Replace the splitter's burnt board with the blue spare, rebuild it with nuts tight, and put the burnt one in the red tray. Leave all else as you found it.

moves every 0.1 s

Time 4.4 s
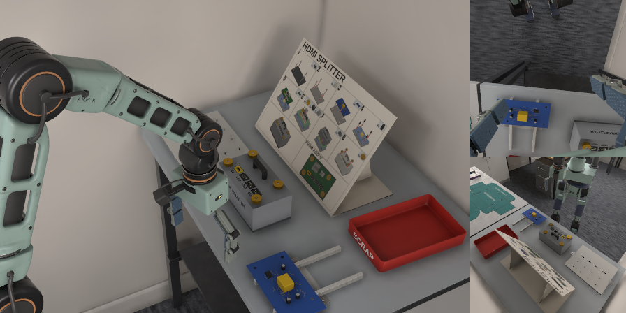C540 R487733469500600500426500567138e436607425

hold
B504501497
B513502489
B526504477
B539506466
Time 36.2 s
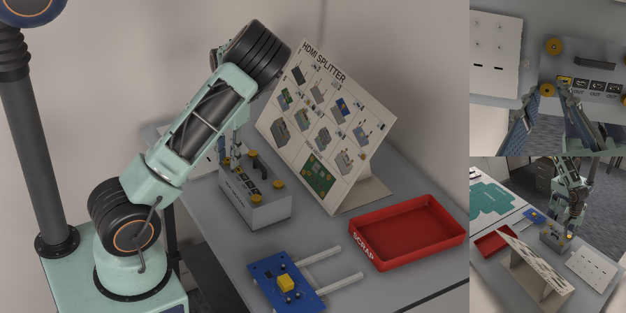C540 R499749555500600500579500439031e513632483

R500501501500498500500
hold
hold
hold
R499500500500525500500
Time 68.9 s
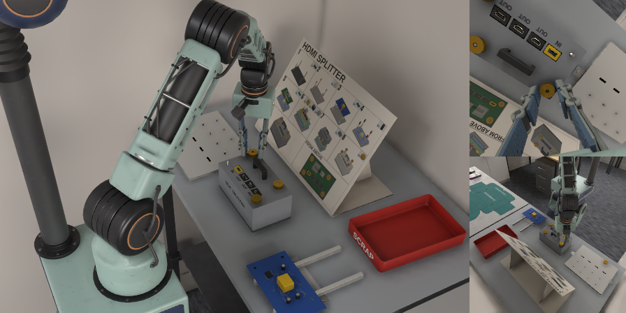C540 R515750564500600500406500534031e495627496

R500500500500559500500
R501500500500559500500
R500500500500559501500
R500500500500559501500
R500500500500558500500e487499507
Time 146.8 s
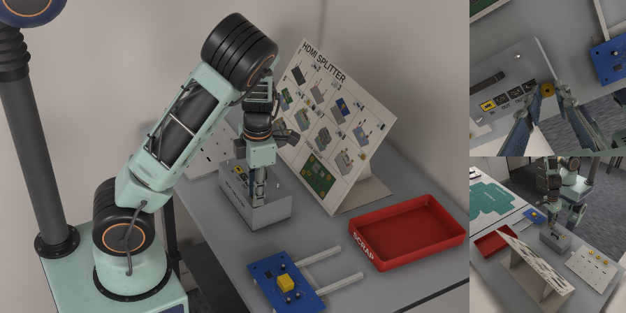C540 R516749522500600500537500407025e506618460

R502499500500488500500
hold
R499501500
hold
hold
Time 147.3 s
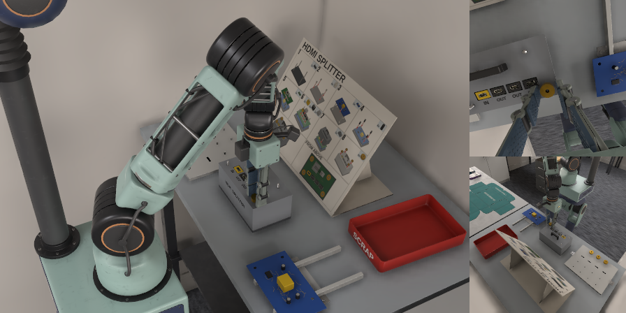C540 R516749522500600500546500411031e507619459

hold
R500500500500525500500
R500500500500550500500
R499500501500559500500
R500500500500559500500
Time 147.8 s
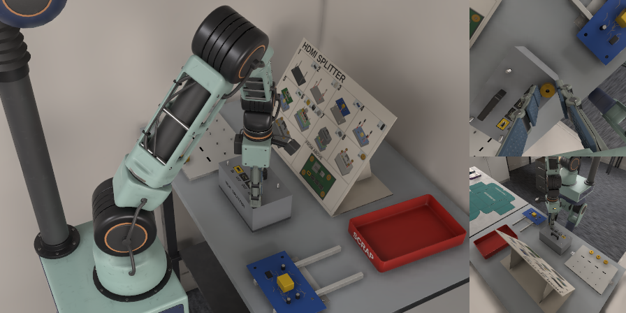C540 R516749522500600500477500403031e502616463

R500500500500559500500
R500499500500559500500
R500500500500559500500
R500500500500559500500
R500500500500559501500
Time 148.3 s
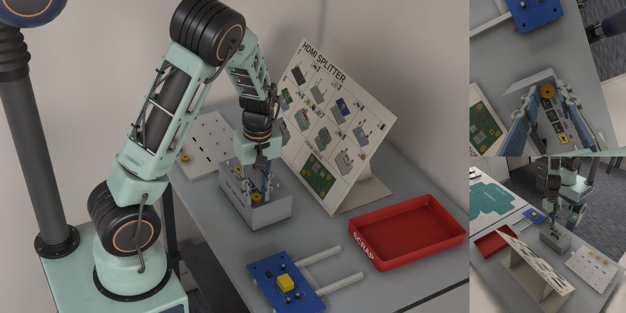C540 R516749522500600500402500479031e493612470

R500500501501559501500
R500500501500558500500
R500500500500559500500
R500500500500559500500
R500500500500559500500
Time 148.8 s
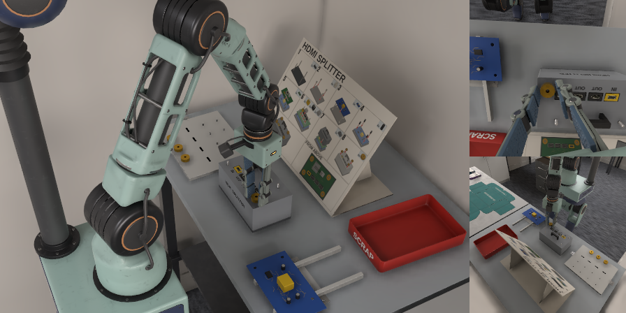C540 R516749522500600500438500579031e486611475

R500500500500559500500
R500500500500559500500
R500500500500559501500
R501500500500559500500
R501500500500559500500
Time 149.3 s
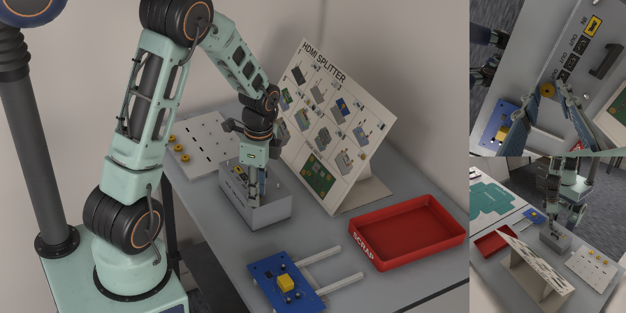C540 R516749522500600500544500590031e480611480

R500500500501559500500
R500500499500560500500
R500500499500558500500
R500500500500558500500
R500500500500554500488
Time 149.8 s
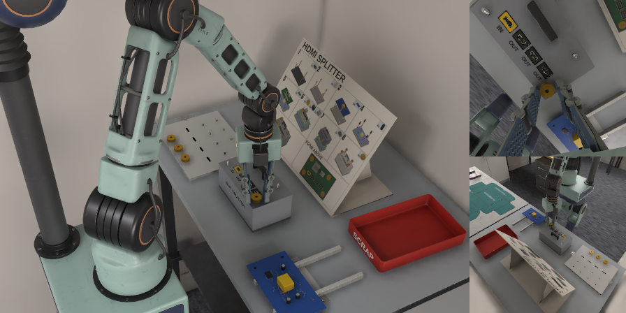C540 R516749522500600500599500510031e474611485

R500500500500534500500
R500500500500512500500
hold
hold
R501500500500499500494
R501500500500495500500
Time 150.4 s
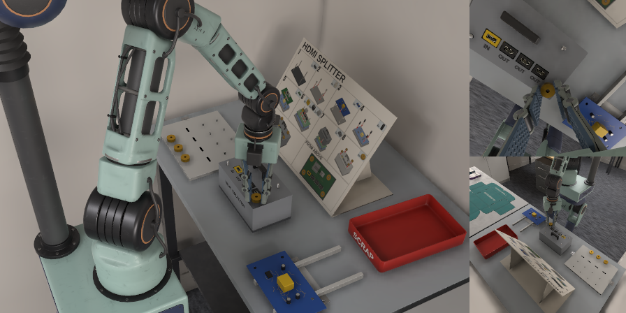C540 R516749522500600500598500479025e473612486

R501500500500475499500
R501500500500453499500
R501499500500443500500
R501499500500441500500
R501499500500440500500
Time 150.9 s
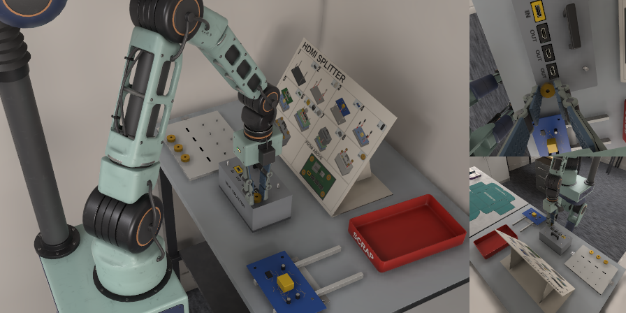C540 R516749522500600500582500557025e477611482

R501499500500440500500
R500498500500441499500e512499488
R500498501500441499500
R500498501500441500500
R500498501500442500500
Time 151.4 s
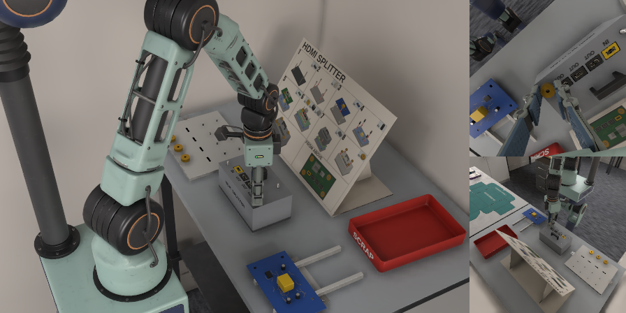C540 R516749522501600500494500600025e483611477

R500499500500441500500
R500499500500446500500
R500500500500467500500
R500500500500488500500
hold
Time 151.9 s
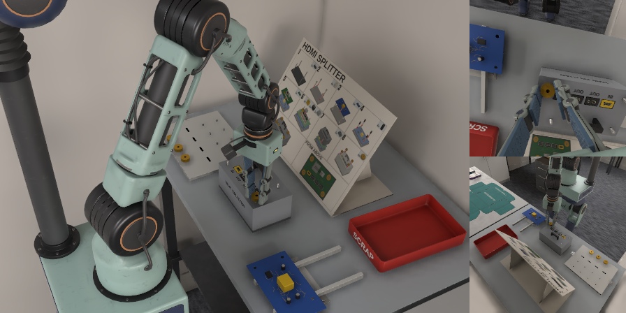C540 R516748522500600500420500560025e487611474

hold
R498484502500501500500
R494470506500502500500
R484473518500505500500
R475484530500508500500
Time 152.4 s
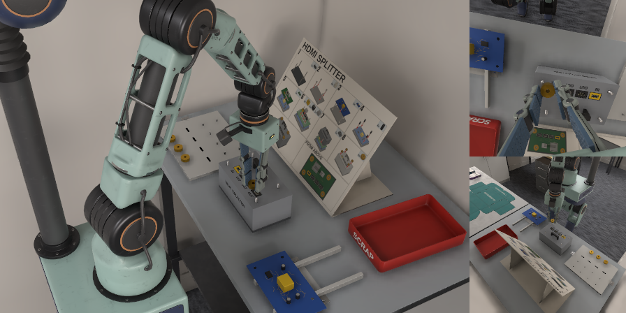C540 R513739526501600501423500563025e481608471

R470493537499509500500
R468498538500510501500
R469501537501510501500
R469500538501510500500
R468501538501510500500
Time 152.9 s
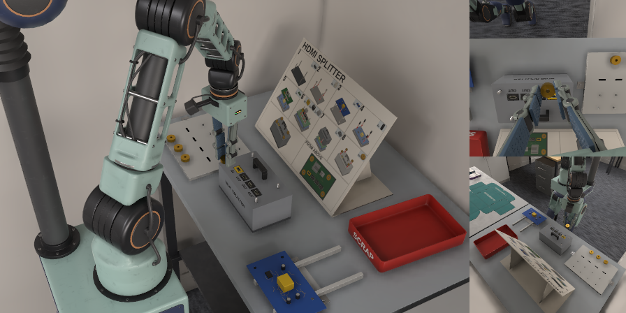C540 R498738544500600500434501575025e478611482

R469503538501510501500
R470508537501510501500
R471515535500509500500
R474525530500508500500
R479534525501506500500
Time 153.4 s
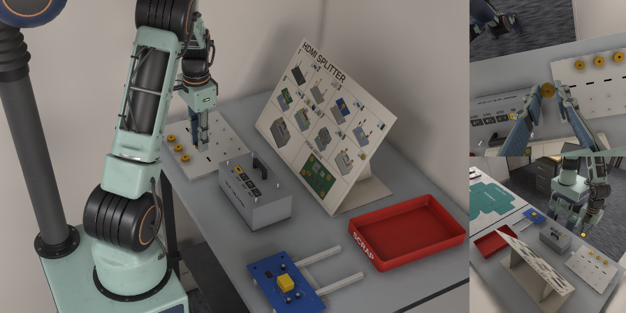C540 R480744566501600499450501587025e474619498

R486542518502505500500
R492544511
R496540504501501500500
R499533501
R500522500
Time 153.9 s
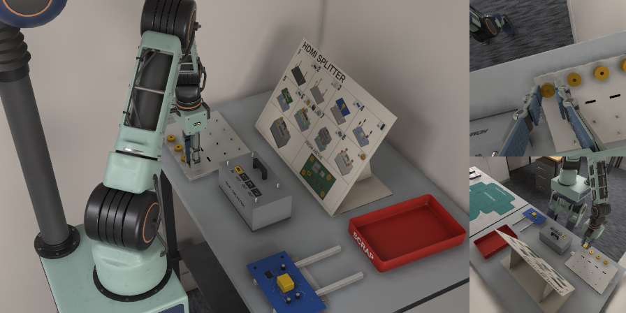C540 R475766571501600500455500589025e473632512

R500512500
R500505499
hold
hold
R501503500500500501510
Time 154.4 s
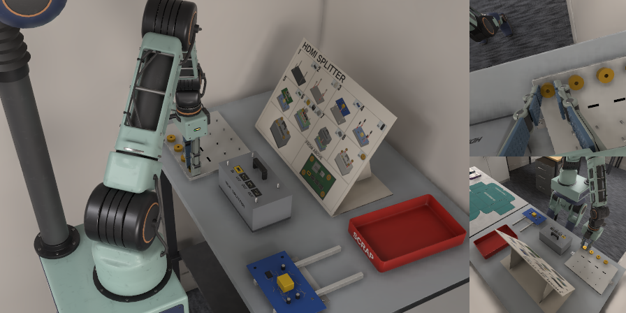C540 R475769571501600500455500589025e473633513

R501503500500500501509
hold
R500501499
hold
hold
hold
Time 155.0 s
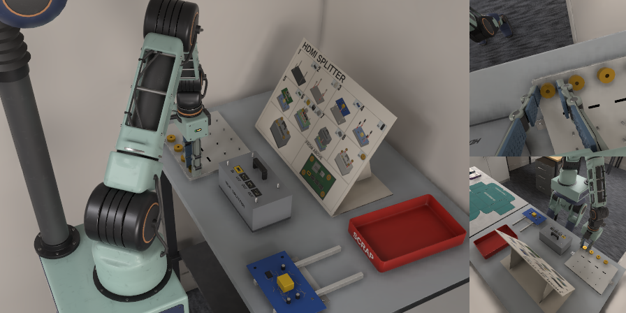C540 R475770571500600500455500589034e474633513

R500484499
R501466499
R505454497
R510453494499500500539
R519456490
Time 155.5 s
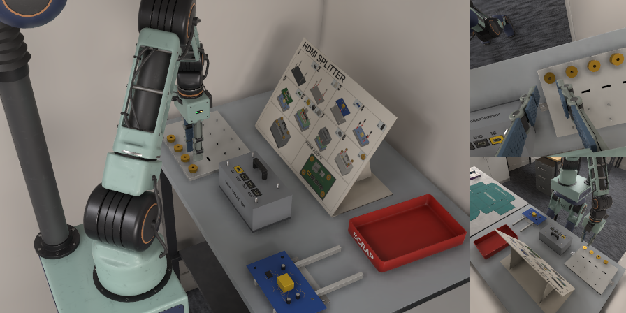C540 R478752570500600500455500589034e474624504

R527461486
R535472481
R540483478
R543492477
R544497476
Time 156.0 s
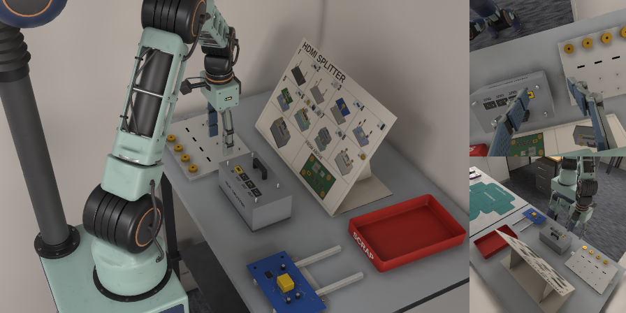C540 R494739561500600500455500589073e479616491

R545500476500500499500
R543501477
R537503480
R527505486
R514505493
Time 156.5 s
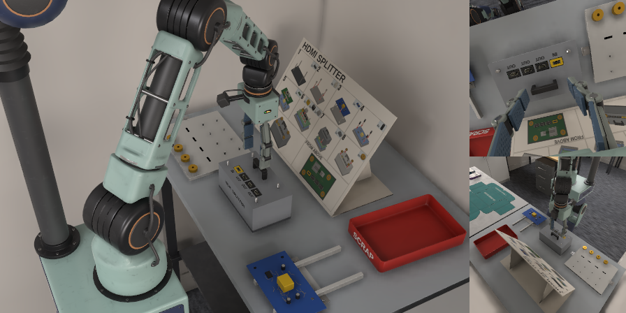C540 R518739548500600500455500589073e486616486

R504502498
hold
hold
hold
R501509500e507504502
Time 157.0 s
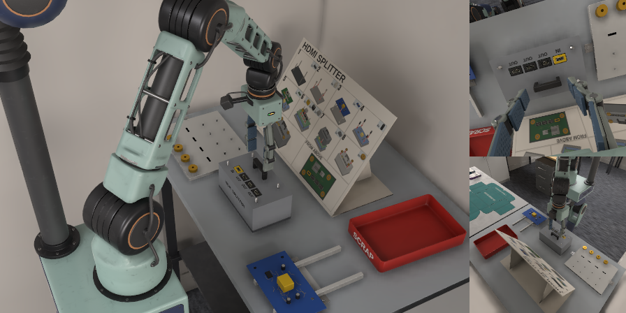C540 R519740548500600500455500589073e487616486

R501519500e510508506
R501522500
R500518500
R499511500
hold
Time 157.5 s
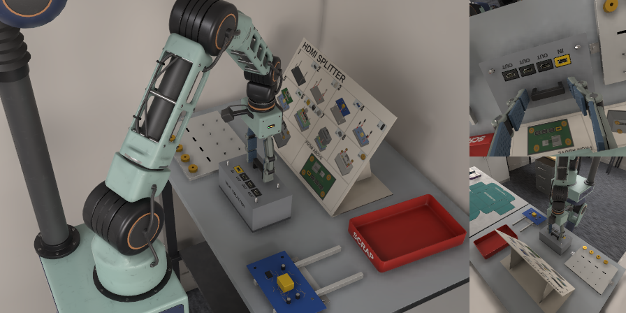C540 R519749548500600500455500589073e491620489

hold
R500500500500500500473
hold
hold
hold
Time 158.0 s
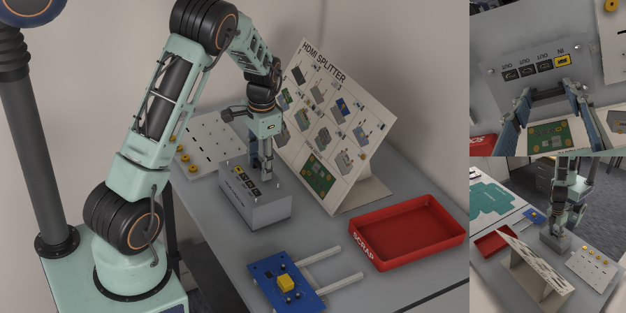C540 R519749548500600500455500589055e491620489

hold
hold
hold
hold
R500483500
R500465500
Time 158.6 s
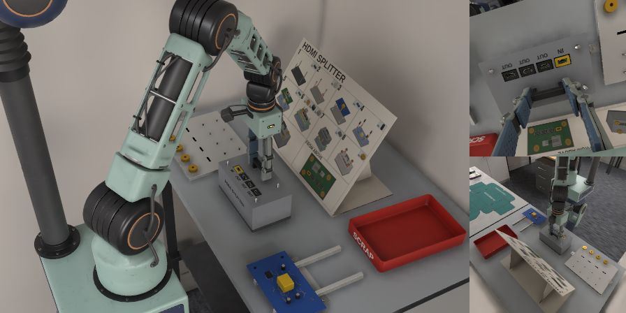C540 R519747548500600500455500589055e490619488

R500453500
R499452502
R497456510
R493464520
R488479533
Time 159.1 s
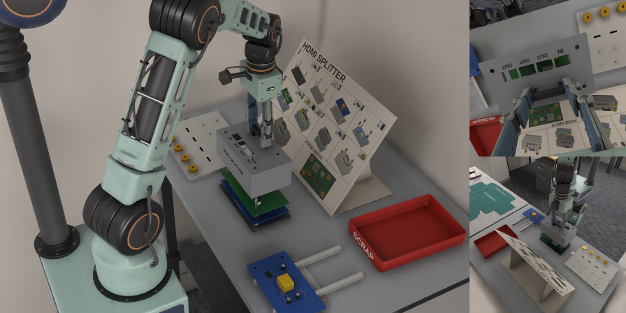C540 R517723552500600500455500589055e483613482

R484494543
R483500547
R483500547
R483499547
R482500547
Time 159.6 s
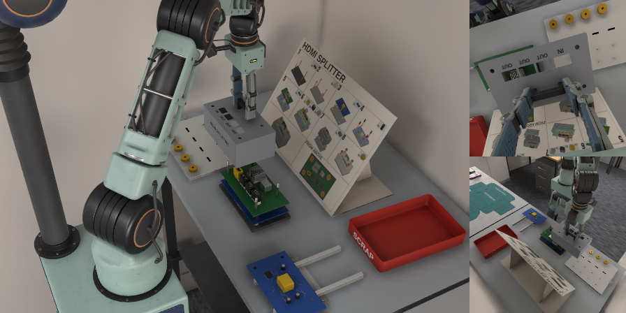C540 R508722577500600499455501589055e484623498

R483500547
R483499546501501500500
R483499547
R484503546
R486514541
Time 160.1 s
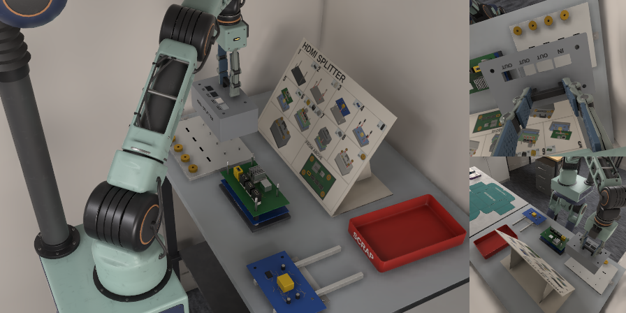C540 R500722600500600499456501590055e481642518

R488526534
R493537521
R498543509
R501540502
R501532500
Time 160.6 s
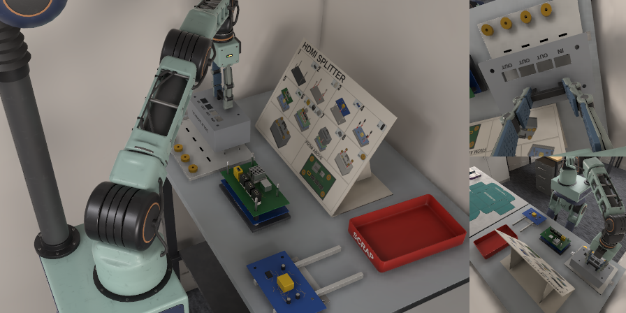C540 R495743613501600500456500590055e479659527

R500521499
R500512499
R501503500
hold
hold
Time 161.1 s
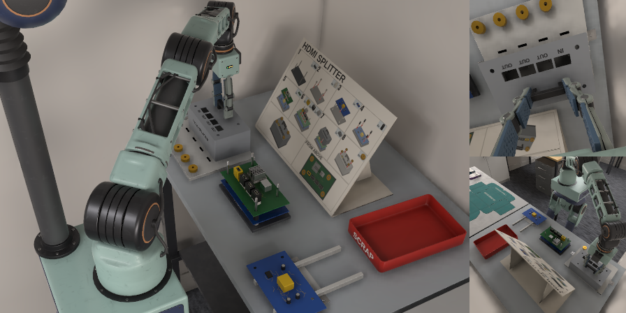C540 R495749613501600500456500590055e479661528

R500502500500500501518
hold
hold
R500500500500500500500
hold
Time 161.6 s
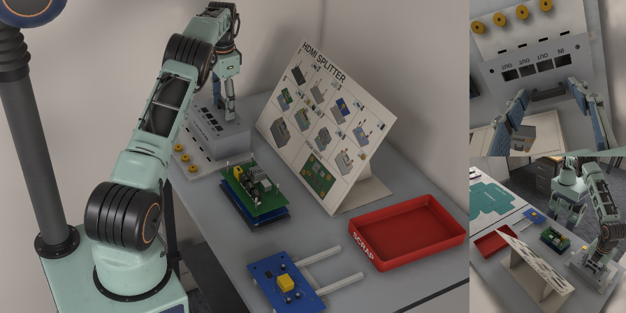C540 R495750613500600500456500590073e479661528

R500500500
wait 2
R500482499
R502467495500497500460
R509471478500486500460
R515487460500474500460
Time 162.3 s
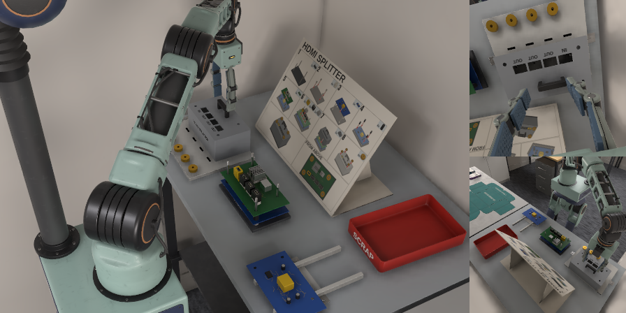C540 R497740609500600500447500585063e481652524

R519495452500469500500
R519498451500469500500e522463463
R519500450499468500500
R519500449499467500500
R519500450499467500500
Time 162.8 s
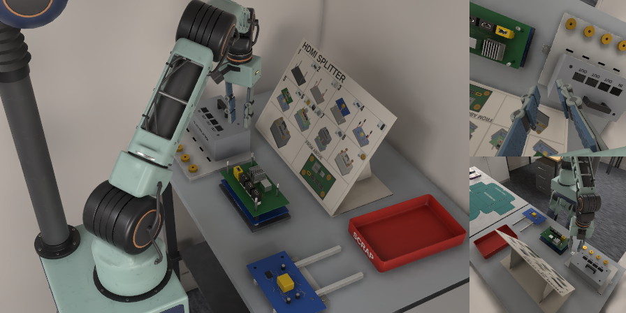C540 R508739582501600501408500540032e491631503

R519501450499468500500
R519501450499468500500
R520500450499468500500
R520499450499468500500
R519501453499469500500
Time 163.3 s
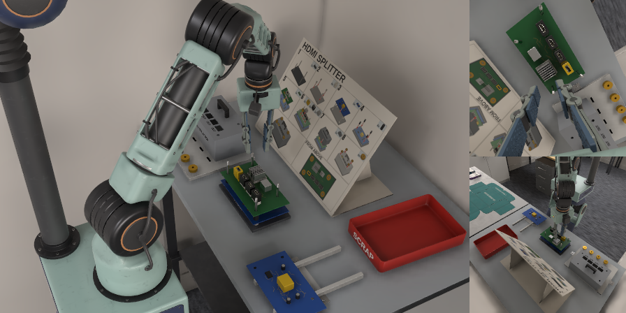C540 R518739554500600501402500479032e498620483

R514510464499476500500
R509517477499484500500
R504513489499492500500
hold
hold
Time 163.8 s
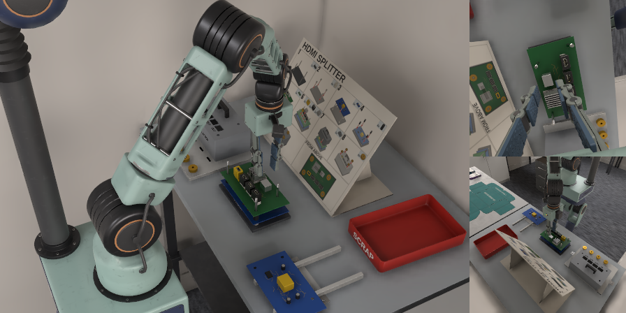C540 R523744542500600501411500454032e501620477

hold
hold
hold
R500513500
R499526499
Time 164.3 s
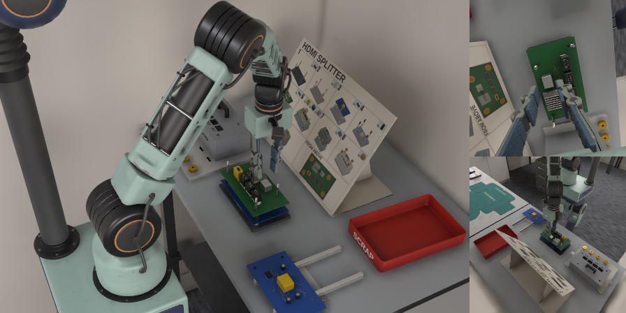C540 R523748542500600500411500455032e502620478

R499530499
R500525500
R500515500
R500505500
hold
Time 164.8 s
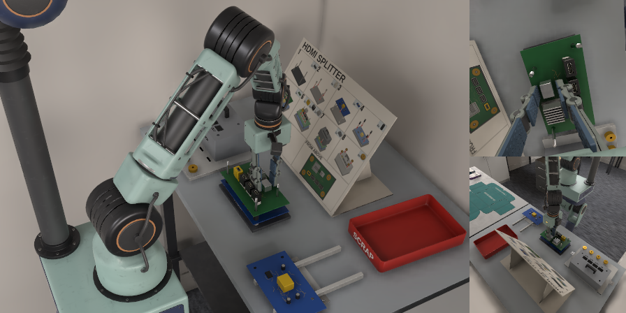C540 R523757542500600500411500455032e505625482

R500499500500500500480
hold
R500500500
hold
hold
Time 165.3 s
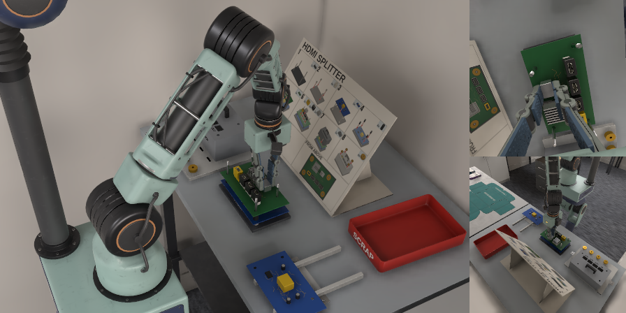C540 R523757542500600500411500455019e505625482

hold
R500500500500500500492
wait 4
R500482500
R501464499
R504455494
R509458487
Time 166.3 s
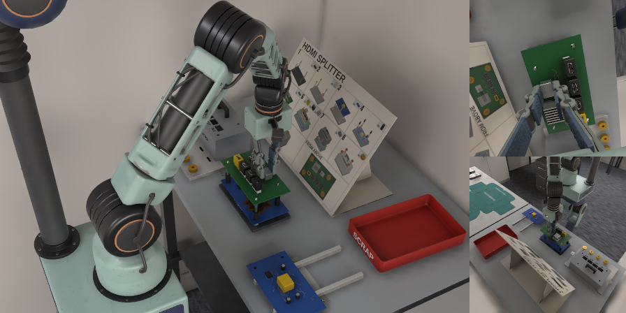C540 R523747542500600501411500455019e501619476

R520473473499500500500
R528490463
R532500458
R533500459
R533500458e507499477
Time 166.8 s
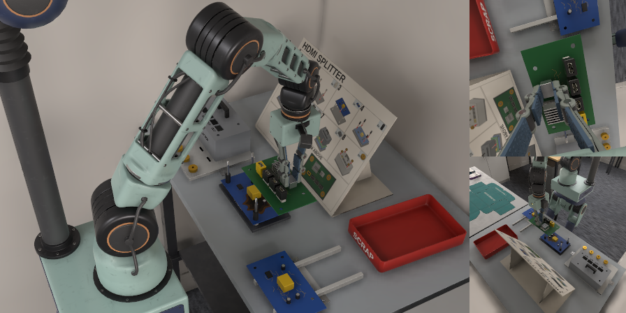C540 R538737522500600500411500455019e500615463

R532499458e507500477
R533499458
R533500458
R532501458
R531503460500501499500
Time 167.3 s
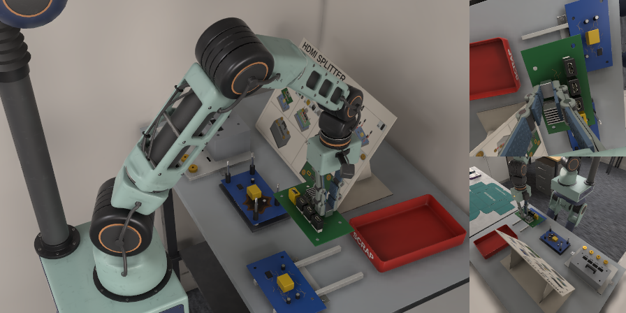C540 R556738499500600500411500455019e504615451

R528513463
R525526467
R516539480
R507547491
R502544499
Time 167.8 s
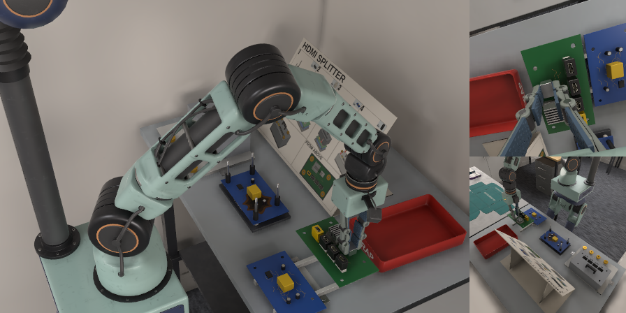C540 R567754485500600500410500455019e515624447

R500537501
R499526501
R499515500
R499505500
R499502500
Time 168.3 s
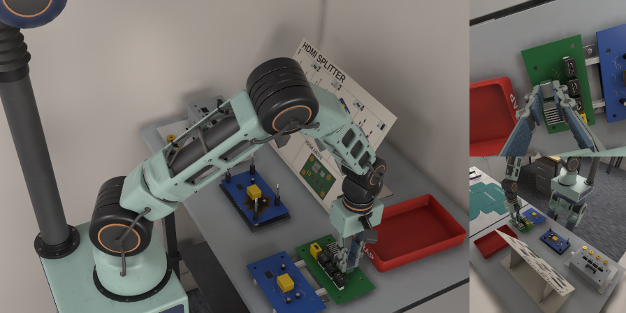C540 R567766485500600500410500455019e521630449

R499502500500500500500
hold
hold
R499502500500500500513
hold
hold
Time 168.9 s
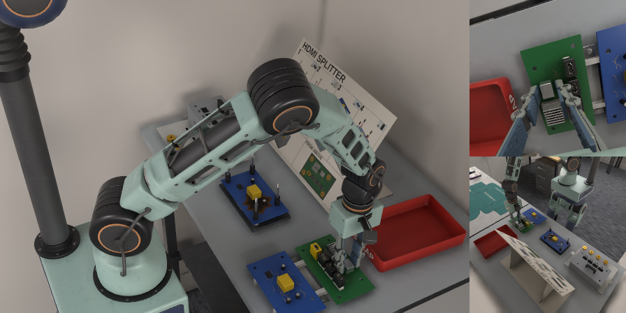C540 R567767485500600500410500455031e522630449

hold
hold
hold
R500483500
R500465501500501500500
R495455503500504500500
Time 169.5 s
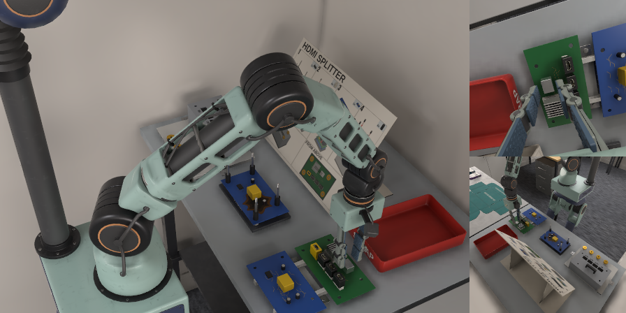C540 R567759485500600500410500456032e518626448

R490454507500509500496
R480462515500518500500
R470473522500526501500
R463485528500532501500
R460494530500536501500
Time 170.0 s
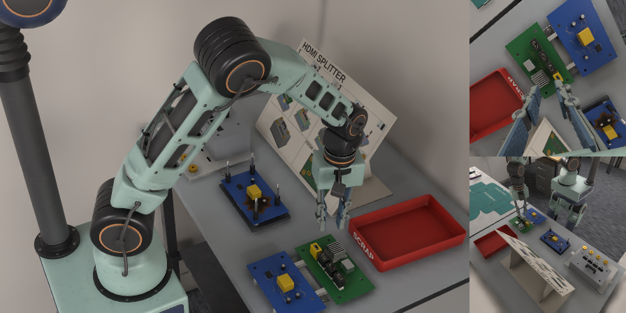C540 R554741494501600500400501494028e501614453

R459499530500536501500
R459500530500536501500
R459500530500537501500
R458500530501537500500
R458500531501537500500
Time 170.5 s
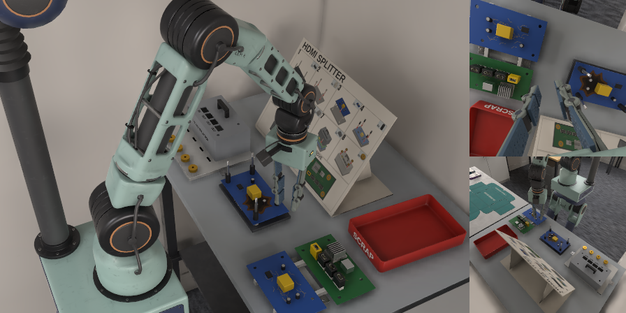C540 R531741511501600500419501559028e489609464

R460501529500536501500
R469506523500529501500
R477511516501521501500
R488508508501511501500
R497502503
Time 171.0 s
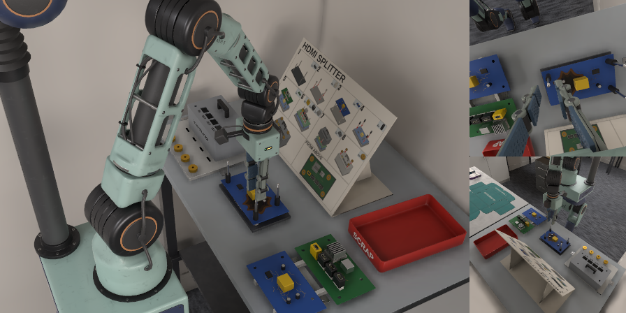C540 R516744522500600500454500589028e484609472

hold
hold
hold
hold
R501513500
R501526501501500500500
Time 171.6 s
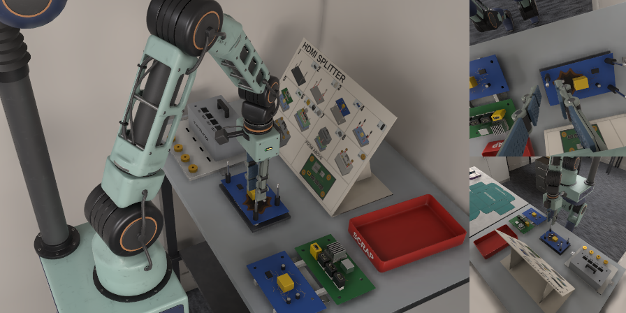C540 R516746522500600500454500589028e485610473

R501531501
R500529500
R499527499
R500524499
R500514500
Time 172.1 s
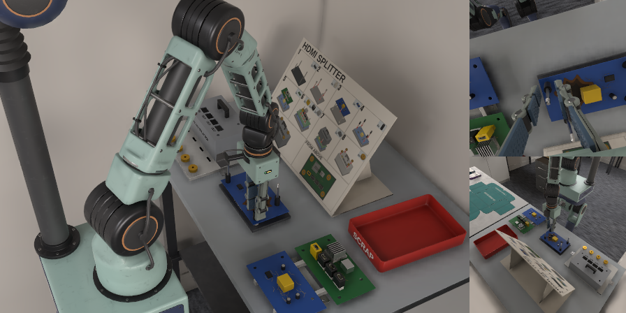C540 R516762522500600501454499589028e493617481

hold
hold
R500499500500500500481
hold
hold
hold
